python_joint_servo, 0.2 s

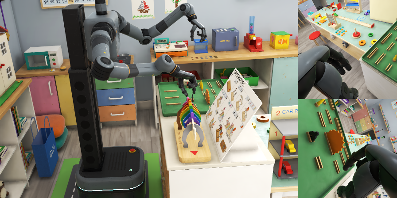R joints 1 76 -30 128 18 -48 29, 524 -308 115, 27 -33 -90, 87 49 7, 21, tips 17 20 123, 26 73 125, 6 43 75, -13 40 66. L joints 39 37 0 91 60 -97 7, 633 275 255, -21 -24 -95, -92 36 12, 42, tips 17 -17 124, 26 -76 125, 6 -76 124, -13 -40 66. Torso joints 635. Base. Camera 344 -1961 814, -2 92 -40, 100 0 -6
right.servo_j([0.022, 1.323, -0.521, 2.228, 0.316, -0.833, 0.509])
right.gripper.move(0.021)
right.move_thumb(0.017, 0.020, 0.123)
right.move_index(0.026, 0.073, 0.125)
right.move_middle(0.006, 0.043, 0.075)
right.move_ring(-0.013, 0.040, 0.066)
left.servo_j([0.680, 0.642, -0.003, 1.587, 1.041, -1.697, 0.120])
left.gripper.move(0.042)
left.move_thumb(0.017, -0.017, 0.124)
left.move_index(0.026, -0.076, 0.125)
left.move_middle(0.006, -0.076, 0.124)
left.move_ring(-0.013, -0.040, 0.066)
torso.move(0.635)
base.move(0.000, 0.000, 0.000)

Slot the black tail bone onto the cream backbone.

right.servo_j([0.117, 1.308, -0.614, 2.215, 0.377, -0.770, 0.366])
right.move_ring(-0.013, 0.040, 0.067)
left.move_index(0.027, -0.076, 0.125)
left.move_middle(0.006, -0.077, 0.124)
